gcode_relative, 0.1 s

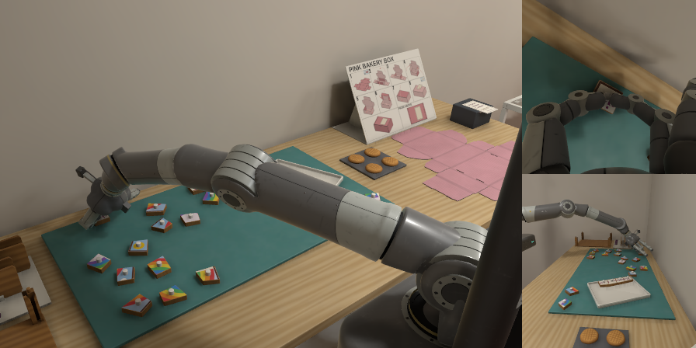R 932 318 35, 62 10 -78, 41 -89 21, 5, tips 0 -17 158, 30 120 162, 0 11 161, -30 121 161. Base. Camera -216 596 806, 70 -51 -51, -59 -81 0

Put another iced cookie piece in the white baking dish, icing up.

G91 G1 X-0.4 Y-0.3 Z7.8 A0.0 B0.0 C0.0 S0.0
M100 (index) 0.0 -2.7 2.0
M100 (ring) 0.0 -3.0 2.4
